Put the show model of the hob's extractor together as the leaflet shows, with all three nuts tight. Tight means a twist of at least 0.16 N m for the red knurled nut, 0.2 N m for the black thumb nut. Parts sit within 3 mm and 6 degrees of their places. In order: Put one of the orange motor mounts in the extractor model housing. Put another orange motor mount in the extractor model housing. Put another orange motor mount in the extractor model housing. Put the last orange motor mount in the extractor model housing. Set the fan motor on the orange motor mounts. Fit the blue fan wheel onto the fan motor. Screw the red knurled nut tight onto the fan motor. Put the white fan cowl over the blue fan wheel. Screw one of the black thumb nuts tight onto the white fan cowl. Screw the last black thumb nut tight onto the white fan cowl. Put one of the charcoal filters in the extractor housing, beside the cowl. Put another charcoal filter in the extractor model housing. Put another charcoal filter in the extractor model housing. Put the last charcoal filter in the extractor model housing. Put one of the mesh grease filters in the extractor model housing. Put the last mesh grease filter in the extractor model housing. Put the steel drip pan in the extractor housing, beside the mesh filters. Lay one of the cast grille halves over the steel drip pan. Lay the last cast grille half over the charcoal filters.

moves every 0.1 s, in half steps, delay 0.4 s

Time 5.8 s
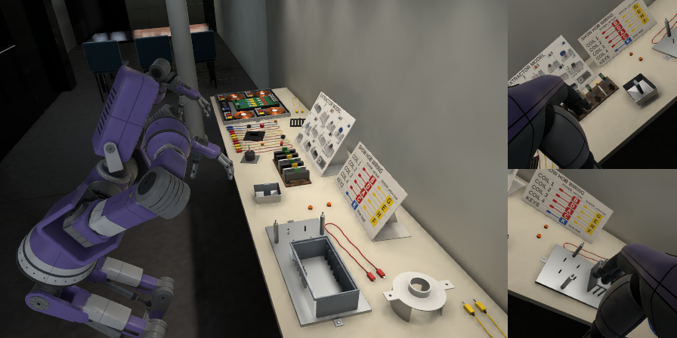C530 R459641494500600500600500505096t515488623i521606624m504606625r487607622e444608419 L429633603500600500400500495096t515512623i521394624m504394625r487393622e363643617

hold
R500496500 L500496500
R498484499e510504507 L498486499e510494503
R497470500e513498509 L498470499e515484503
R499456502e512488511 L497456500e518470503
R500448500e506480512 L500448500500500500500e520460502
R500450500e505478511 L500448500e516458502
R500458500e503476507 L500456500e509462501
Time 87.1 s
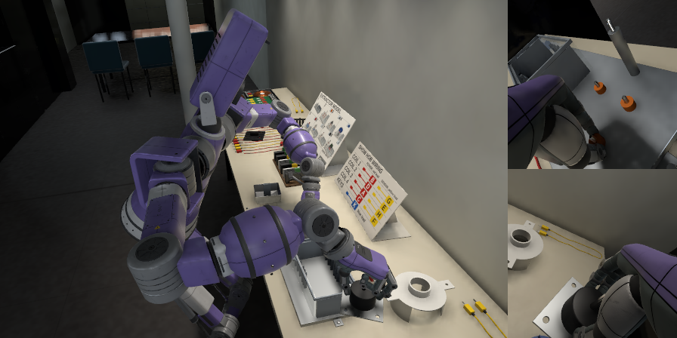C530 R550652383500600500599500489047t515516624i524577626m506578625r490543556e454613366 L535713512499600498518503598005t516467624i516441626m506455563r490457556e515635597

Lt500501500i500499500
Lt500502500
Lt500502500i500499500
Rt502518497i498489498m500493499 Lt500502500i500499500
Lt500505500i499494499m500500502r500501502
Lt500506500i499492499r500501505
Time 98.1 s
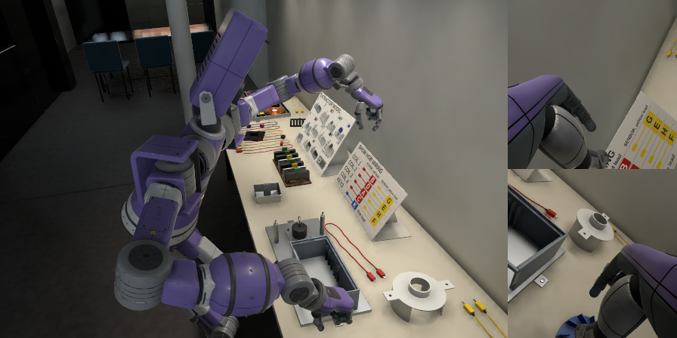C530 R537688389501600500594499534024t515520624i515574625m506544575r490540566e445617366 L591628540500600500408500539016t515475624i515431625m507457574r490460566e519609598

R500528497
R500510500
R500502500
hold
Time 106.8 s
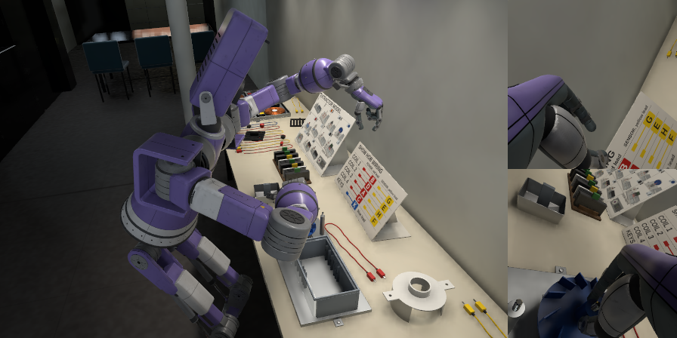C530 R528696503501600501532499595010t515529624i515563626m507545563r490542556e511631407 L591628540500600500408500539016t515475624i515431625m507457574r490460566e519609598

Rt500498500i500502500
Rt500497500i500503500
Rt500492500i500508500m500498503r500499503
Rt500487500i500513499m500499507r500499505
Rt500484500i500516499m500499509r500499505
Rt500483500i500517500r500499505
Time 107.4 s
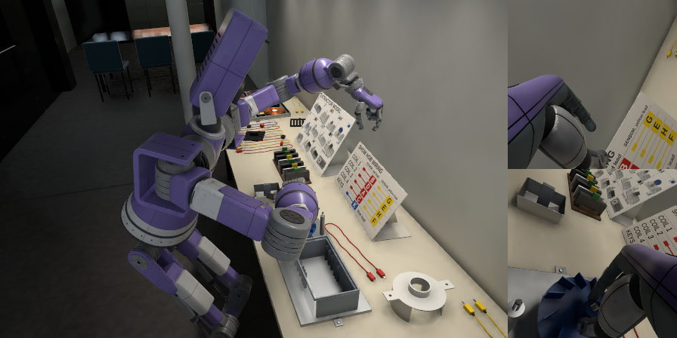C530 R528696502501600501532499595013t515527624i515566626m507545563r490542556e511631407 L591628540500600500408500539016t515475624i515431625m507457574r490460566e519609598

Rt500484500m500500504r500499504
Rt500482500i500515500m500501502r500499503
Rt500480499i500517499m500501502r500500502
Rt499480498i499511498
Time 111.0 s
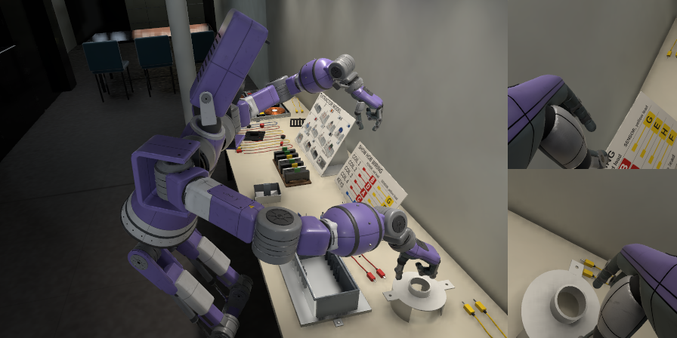C530 R598686425499600500600501499049t515503624i515590626m507544574r490540566e506622396 L591628540500600500408500539016t515475624i515431625m507457574r490460566e520609597

R508508506500492500500
R516514509501484498500
R522520513501478498500
R524522512500476500500
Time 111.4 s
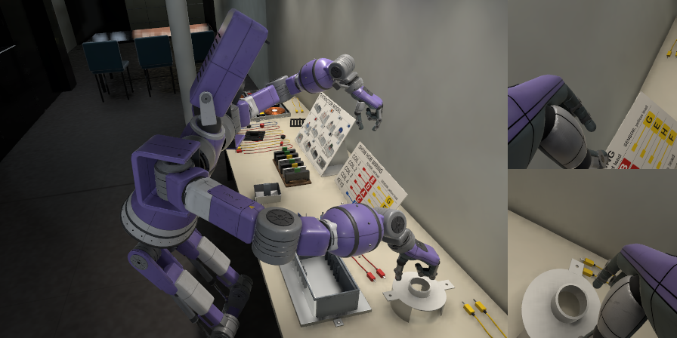C530 R598687425500600499600500498049t515503624i515590626m507544574r490540566e506623396 L591628540500600500408500539016t515475624i515431625m507457574r490460566e520609597

R520524514500480500500
R513526506500486500500
R507532505
R502534501
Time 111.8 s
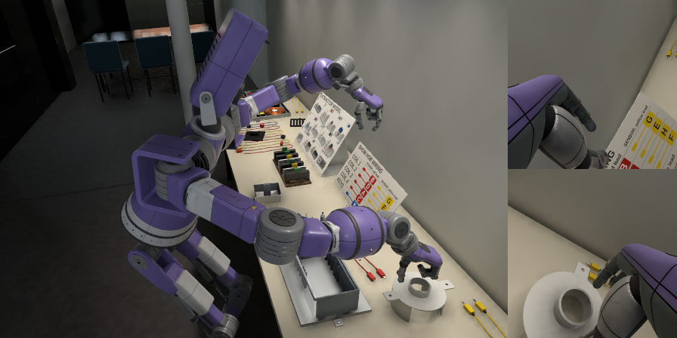C530 R601689426500600500600500508049t515503624i515590626m507544574r490540566e508625399 L591628540500600500408500539016t515475624i515431625m507457574r490460566e520609597

R500532500
R500522500
Re502498504
hold
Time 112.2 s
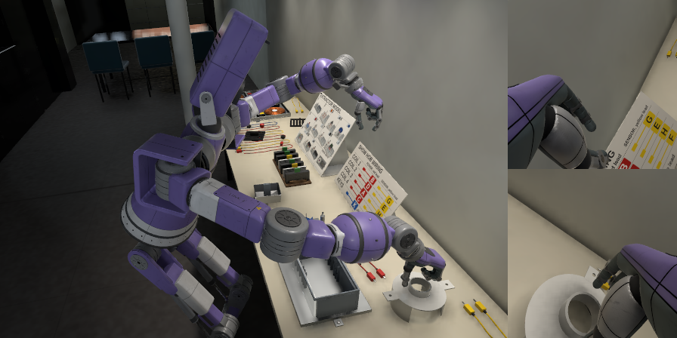C530 R604695428500600500598500519049t515503624i515590626m507544574r490540566e510629404 L591628540500600500408500539016t515475624i515431625m507457574r490460566e520609597

hold
hold
R501500498t500505500i500496500
hold
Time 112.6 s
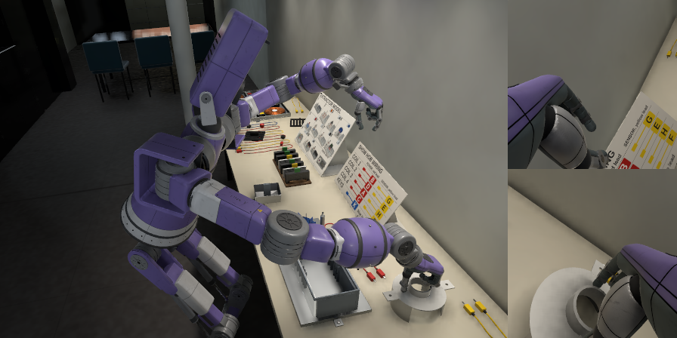C530 R603700428500600500598500519049t515503624i515590626m507544574r490540566e510631405 L591628540500600500408500539016t515475624i515431625m507457574r490460566e520609597

Rt500505500i500496500
Rt500504500i500496500
Rt500504500i500496500
Rt500504500i500496500
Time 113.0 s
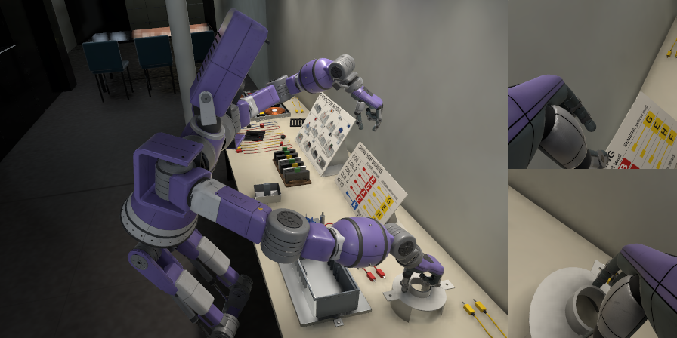C530 R604699428500600500598500519046t515506624i515588626m507544574r490540566e511631405 L591628540500600500408500539016t515475624i515431625m507457574r490460566e520609598

Rt500504500i500496500
Rt500503500i500496500
Rt500499500i500499500
Rt501506499i501493499m500499499r500500499
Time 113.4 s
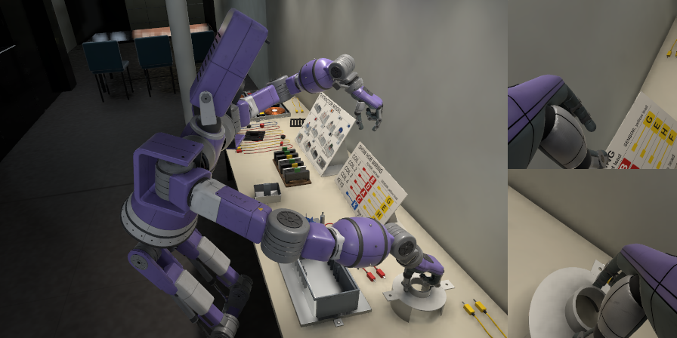C530 R604699428500600500598500519038t515511624i515583626m507544574r490540566e511631405 L591628540500600500408500539016t515475624i515431625m507457574r490460566e520609598

Rt501513499i501487499m500500497r500500497
Rt501518498i501484498
R498488499m500500497r500500497
R496470495t501519497i502482497m500500497r500500497
R485444487500502500500m500500497
R469424475500506500500m500500497r500500497
R455412463500508500500i501482497m500500497
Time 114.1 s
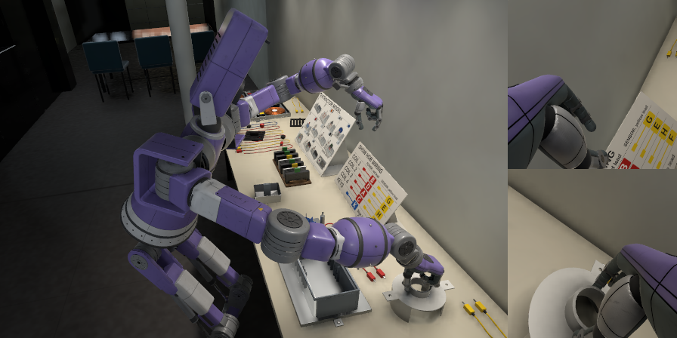C530 R604699428500600500598500519034t515514624i515580625m507544571r490540563e511631405 L591628540500600500408500539016t515475624i515431625m507457574r490460566e520609598

R448406456500508500500m500500497r500501497e449442430
R446402455500508500500e445442436
R447402457502508501500m500501497r500501498e448446446
R449404459502508501500
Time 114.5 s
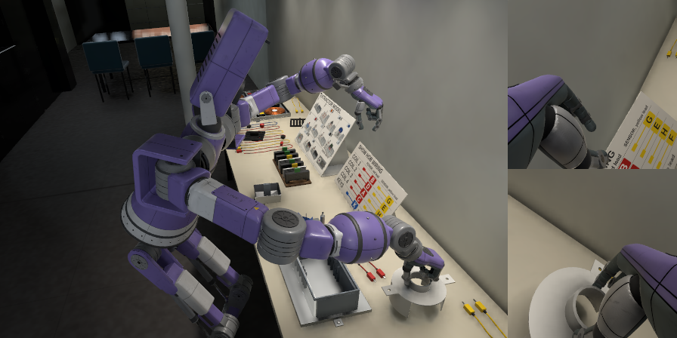C530 R601690425500600500599500517033t515514624i516580625m507544568r490540560e507625398 L591628540500600500408500539016t515475624i515431625m507457574r490460566e520609598

R445404456500508503500
R445402456499508502500r500501499
R444406455500508503500
R445410453502508501500e443462469
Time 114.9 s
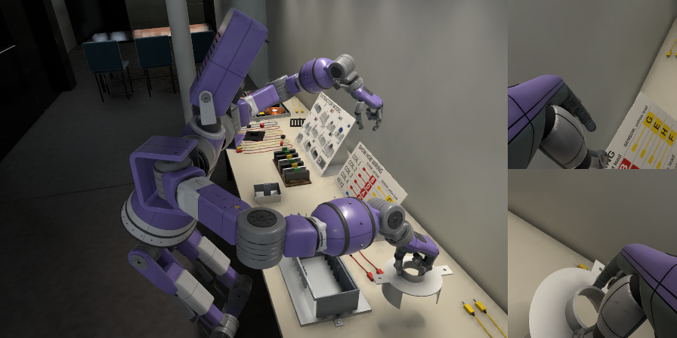C530 R590670417501600500599499511033t515514624i515580625m507544564r490542557e497614386 L591628540500600500408500539016t515475624i515431625m507457574r490460566e519609598

R443408452502508501500
R442408451499508502500
R440410450499508502500
R440412450500508500500
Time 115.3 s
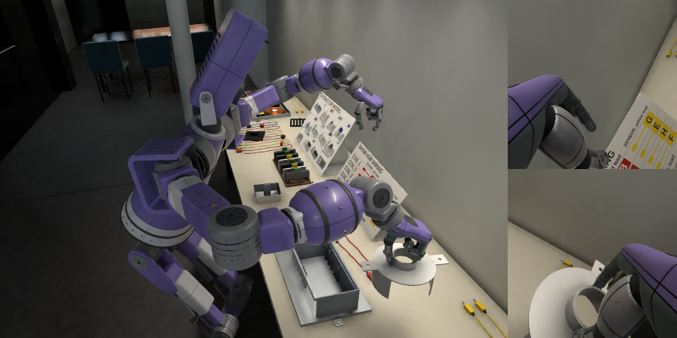C530 R577649407500600500600500504033t515514624i515580625m507545563r490543556e482605376 L591628540500600500408500540016t515475624i515431625m507457574r490460566e520609598

R439412452502508501500
R438414449502510501500
R440420450500510503500e459478493
R451450458499508502500e463486493
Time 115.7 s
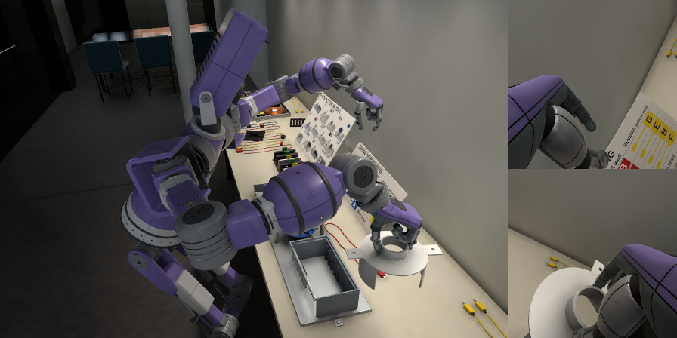C530 R566631397501600499600499499033t515514624i515580625m507545563r490543556e471600372 L591628540500600500408500539016t515475624i515431625m507457574r490460566e520609598

R470490476499506502500
R490520490
R498516496500502500500
hold
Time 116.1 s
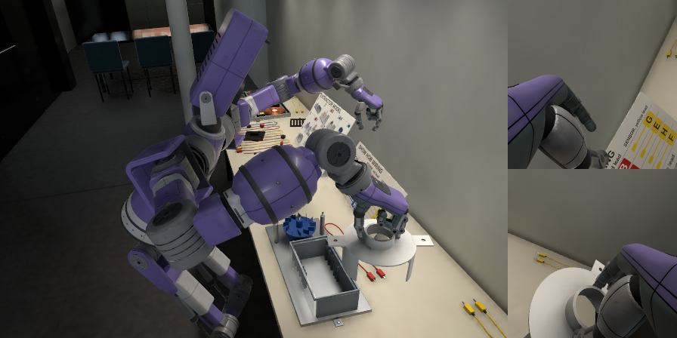C530 R555617388501600500600499493033t515514624i515580625m507545563r490543556e464597370 L591628540500600500408500539016t515475624i515431625m507457574r490460566e520609598

hold
hold
B500501501
B500503504
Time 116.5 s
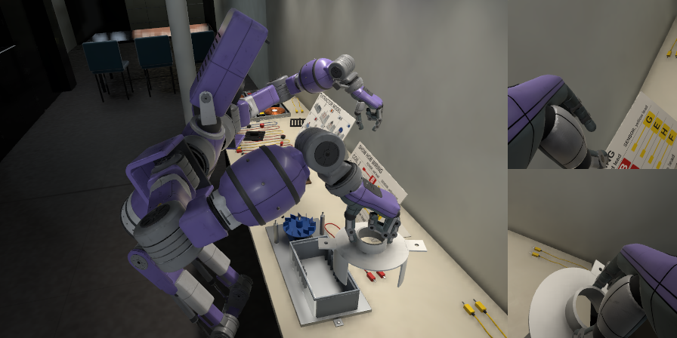C530 R551617385500600500600500490033t515514624i515580625m507545563r490543556e460598369 L591628540500600500408500539016t515475624i515431625m507457574r490460566e520609598

B500506508
B500510512
B499513516
B499517521
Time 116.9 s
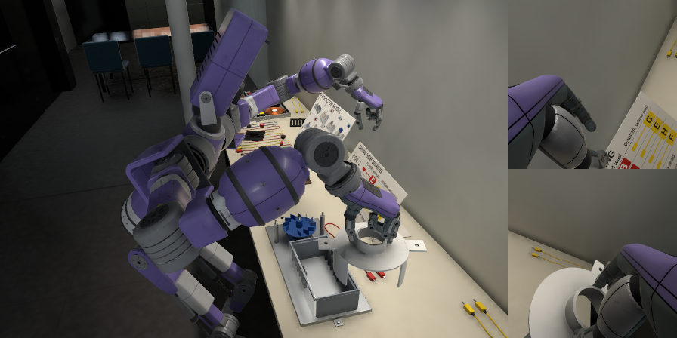C530 R551617385501600500600499490033t515514624i515580625m507545563r490543556e460598369 L591628540500600500408500539016t515475624i515431625m507457574r490460566e519609598

B499520525
B499523528
B499525531
B499528535
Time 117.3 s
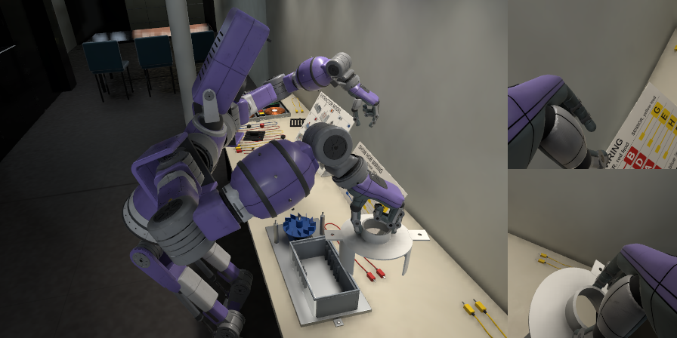C530 R556617393500600500600500494033t515514624i515580625m507545563r490543556e465598373 L590628550500600500407500536016t515475624i515431625m507457574r490460566e517609604

B499530538
B499533541
B498535545
B498537546
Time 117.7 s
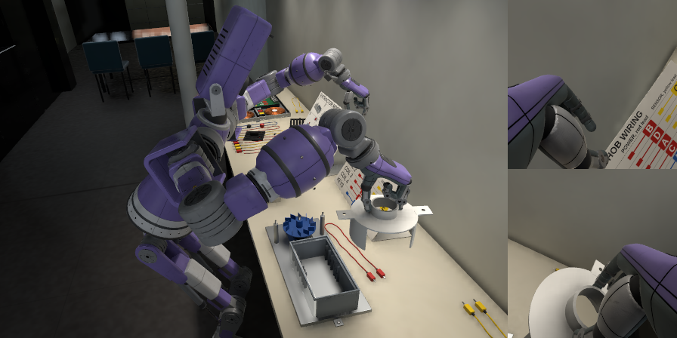C530 R566617413500600500600500502033t515514624i515580625m507545563r490543556e476598384 L587628572500600500404500528016t515475624i515431625m507457574r490460566e510609618

B498538547
B498540549
B497541552
B497542553
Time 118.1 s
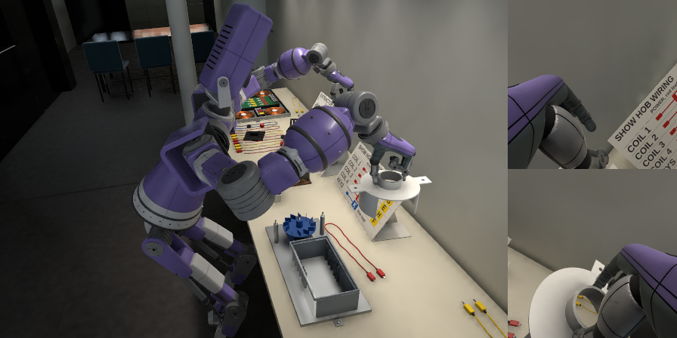C530 R578617442500600500599500514033t515514624i515580625m507545563r490543556e491598402 L580628602500600500401500516016t515475624i515431625m507457574r490460566e498609638

B497542553
B498541552
B498542553
B498541551
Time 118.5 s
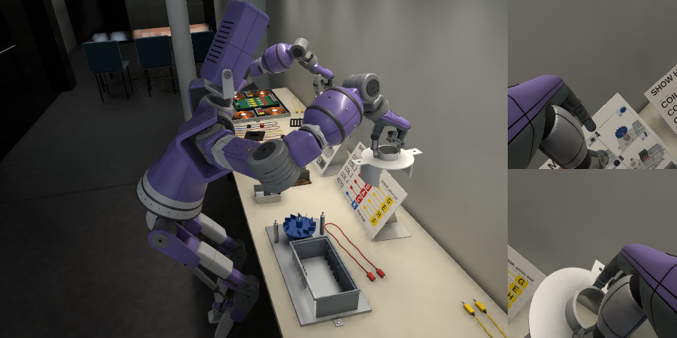C530 R588617483500600500595500530033t515514624i515580625m507545563r490543556e510598433 L564628642500600500400500500016t515475624i515431625m507457574r490460566e475609666

B497541551
B497540550
B498538548
B498536546
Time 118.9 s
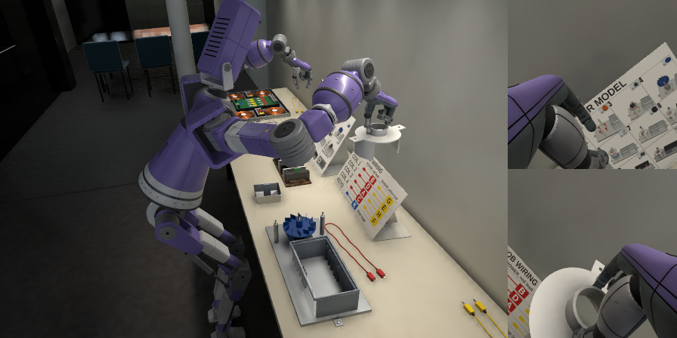C530 R591617517500600500591500542033t515514624i515580625m507545563r490543556e519598454 L547628671500600500401500487016t515475624i515431625m507457574r490460566e458609682

B498535544
B498534542
B499531538
Rt500518497 B499528536
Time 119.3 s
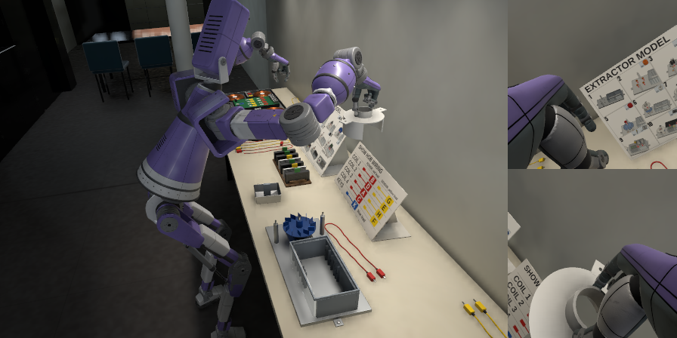C530 R589616554501600500584500554033t515514624i515580625m507545563r490543556e527598481 L523628700500600500404500473016t515475624i515431625m507457574r490460566e434609699

B499526533
B499523529
B499520525
B500517521
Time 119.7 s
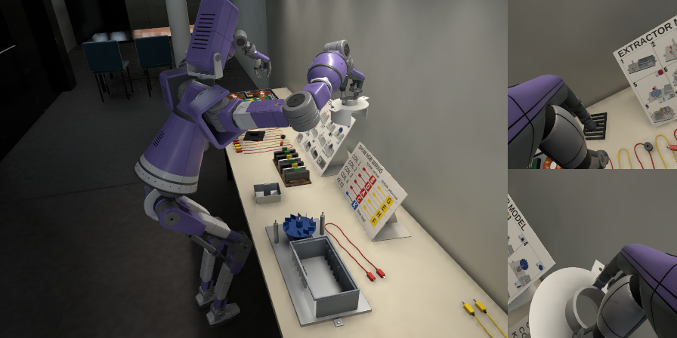C530 R583616584501600500577500564033t515514624i515580625m507545563r490543556e531598505 L501628722500600500407500462016t515475624i515431625m507457574r490460566e412609710

B500514517
B500510513
B500506508
B500503504
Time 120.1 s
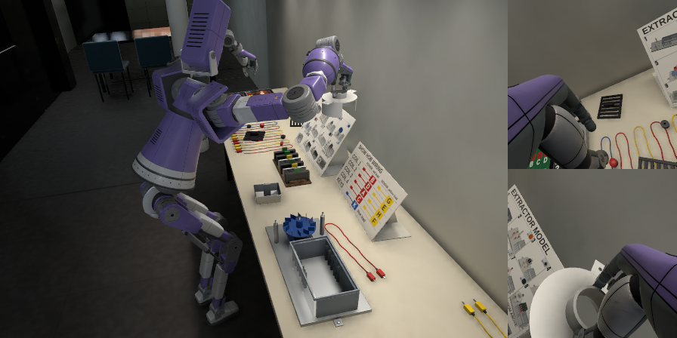C530 R578616604501600500572500570033t515514624i515580625m507545563r490543556e531598522 L485628735500600500411500455016t515475624i515431625m507457574r490460566e396609716

hold
hold
hold
hold
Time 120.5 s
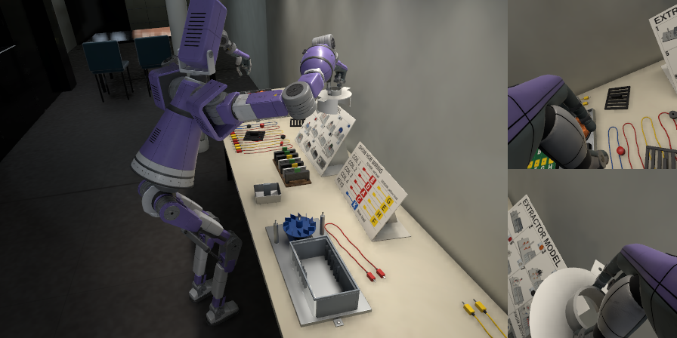C530 R575617612501600500569499572033t515514624i515580625m507545563r490543556e531598531 L478628740500600500412500452016t515475624i515431625m507457574r490460566e389609719

L503516507500496500500t500502500i500498500
L508536513500494500500t500507500i500493500
L512564521500490500500i500494500
L515580528500486500500
L517590534500482500500
